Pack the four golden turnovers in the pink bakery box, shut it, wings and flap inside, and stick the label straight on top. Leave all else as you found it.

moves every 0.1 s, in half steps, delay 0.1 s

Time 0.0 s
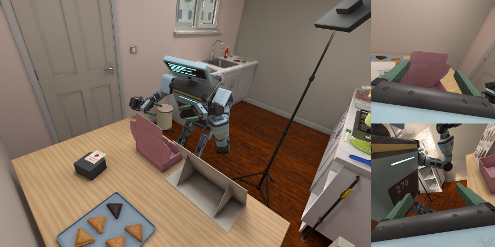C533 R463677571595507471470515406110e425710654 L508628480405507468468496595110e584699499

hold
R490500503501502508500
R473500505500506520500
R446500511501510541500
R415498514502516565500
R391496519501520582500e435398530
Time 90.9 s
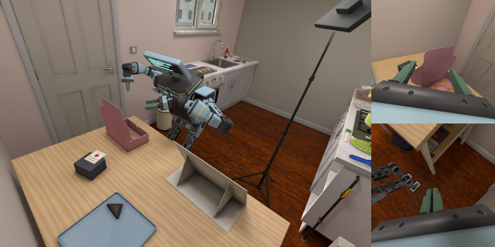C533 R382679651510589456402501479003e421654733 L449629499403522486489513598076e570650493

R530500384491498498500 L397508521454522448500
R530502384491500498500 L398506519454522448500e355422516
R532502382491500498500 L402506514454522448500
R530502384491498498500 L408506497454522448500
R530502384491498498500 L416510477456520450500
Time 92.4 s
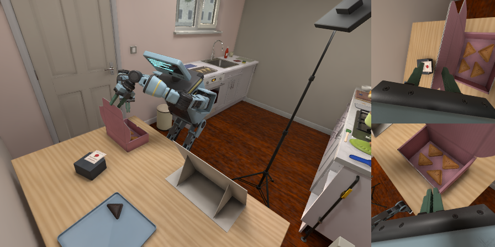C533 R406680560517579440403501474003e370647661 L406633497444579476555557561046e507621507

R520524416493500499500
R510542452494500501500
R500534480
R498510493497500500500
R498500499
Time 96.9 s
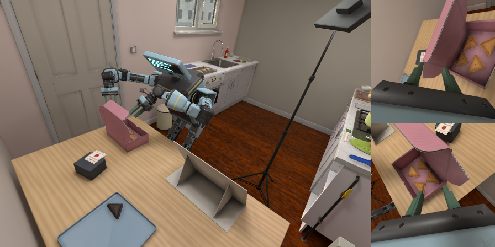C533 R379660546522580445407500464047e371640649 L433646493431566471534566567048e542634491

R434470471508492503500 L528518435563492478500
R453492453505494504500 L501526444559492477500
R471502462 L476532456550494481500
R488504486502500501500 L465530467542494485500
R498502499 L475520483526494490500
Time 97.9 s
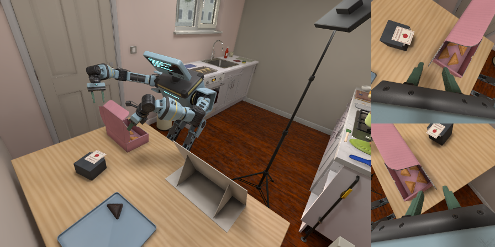C533 R364653539523584451409500458047e375635634 L435653475449584520536500593048e528637494

R500500500500500500496 L499502502500500500497
R506514489506500502500 L489516504498496493500
R510534475513498506494 L475534509494494485491
R509540472516498505500 L473538509495494483500
R506530482513500506484 L481530505496498486485
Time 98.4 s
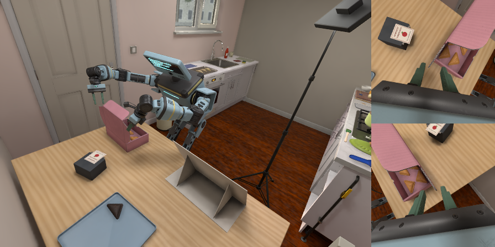C533 R365656537522587455410501457037e376635630 L432657476454587517534499594037e524637495

R509518495509500505500 L494518508496500492500
R512508504505500504477e500492503 L502508514497500495477
R517504511503502502500 L508504519498498496500e517494498
R522502515502506501500 L511502524498494499500
R526502515500528500500 L512502527499470502500
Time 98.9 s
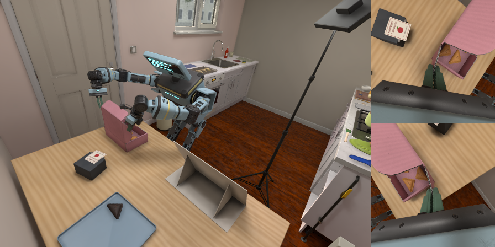C533 R368661535519591462410501457002e377634627 L430661479460591514532499595002e521636496

R533502513502556501500 L508502535499442502500
R538502510499572502500 L505502539498428503500
R541504507498576503500 L501502541496426505500
R542504502498576503500 L496504540497426508500
R542504498495574503500 L492504542495426509500
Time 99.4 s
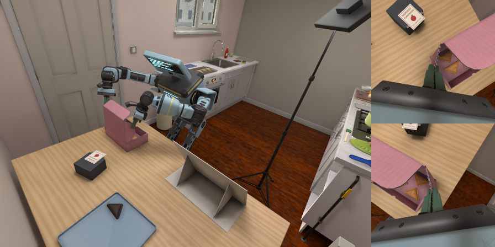C533 R376662538496589455400499506001e374631638 L433662487457590491482502598002e530633493

R542508498492574504500 L492506542493426512500e473470515
R542510498488570503500e518472468 L491508544492432517500e469472516
R542514502483560505500 L495512542488442521500
R539518508481542508500 L502516540485458522500
R534524514480524512500 L508522535481476524500
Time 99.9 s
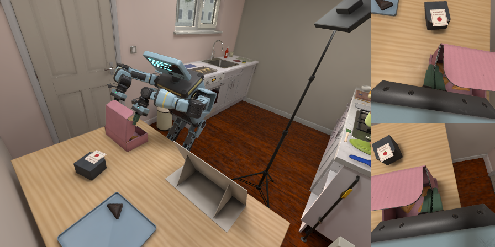C533 R386664539462582458426500567001e378624633 L432664498464584459425500566002e525627497

R531530519479508517500 L515528532477492525500
R530534524478498521500 L520532533473502525500
R527538524480494522500 L519536530471506523500e509518492
R524540521481494521500e496520499 L516538528474508520500e499520494
R519538518487492520500 L514538524476510517500e495526496
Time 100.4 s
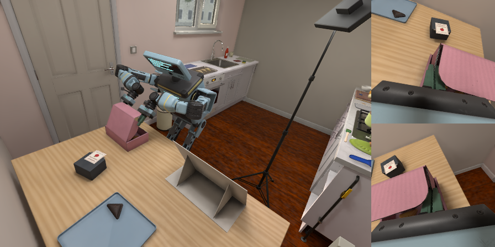C533 R392670544444563446433505574001e376628634 L436670504454565439418496557002e526630495

R517536514491490518500 L514536521479512514500e494526498
R513536513495488519500 L512536517481514508500e497522498
R511532509500488516500 L509532515483514505500
R508522503504492508500 L504522511
L500514510
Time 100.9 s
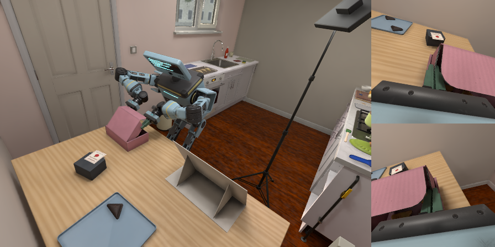C533 R396679549436537432428503569001e375635633 L441679508441538429423499563002e525636494

hold
hold
L498510509504504495519
hold
R504508495511496496500
R502508497
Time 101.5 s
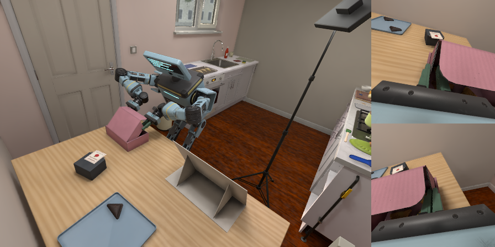C533 R396679549437536432427502568001e375636633 L441680509440538429423500564016e524637494

L500502500504502495500
L506506505510500490500
L513510513517500485500
L518512519523498480500
L525514517526498477500
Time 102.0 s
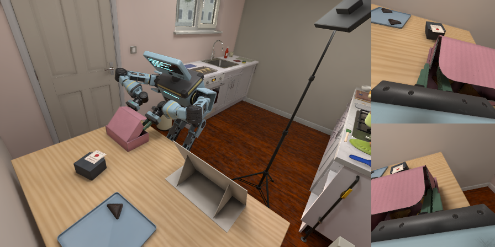C533 R396679549437537431427501568001e375635633 L442682510443547433424500565021e526636494

L535512507525498479500e529488495
L543504493518500484500e546484493
L551484471506508489500
L550458463493520489535
L535426474486538486500
